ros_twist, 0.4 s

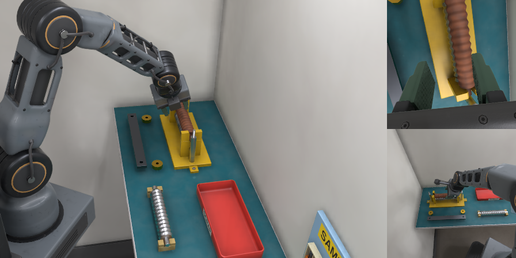R 497 -189 151, 49 1 -87, 52 -80 29, 49. Camera -534 -579 898, 76 24 -60, 35 -94 6

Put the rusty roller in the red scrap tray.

twist: {linear: {x: 0.015, y: -0.025, z: -0.002}, angular: {x: -0.04, y: 0.00, z: -0.02}}
gripper: {position: 0.049}
